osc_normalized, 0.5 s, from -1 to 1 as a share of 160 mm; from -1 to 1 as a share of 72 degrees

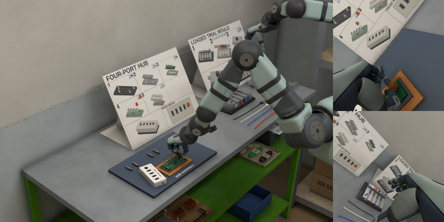R 481 38 342, 0 0 -100, 100 0 0, 81, tips 13 -10 103, 18 89 104, 3 90 105, -11 90 102. L 429 425 32, 2 -1 -100, -97 -24 -2, 3, tips 15 -27 90, 15 -47 92, 5 -38 52, -8 -37 47. Camera -632 1223 938, 72 -50 -48, -57 -82 1

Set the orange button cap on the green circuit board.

[0.000, 0.000, 0.000, 0.000, 0.000, 0.000, -1.00, 0.000, 0.000, 0.000, 0.000, 0.000, 0.000, 0.000, 0.000, 0.000, 0.000, 0.000, 0.000, 0.001, 0.000, -0.014, 0.000, 0.000, 0.000, 0.83, -0.003, 0.039, 0.004, 0.000, -0.035, 0.006, 0.000, 0.000, 0.000, 0.000, 0.008, 0.000]
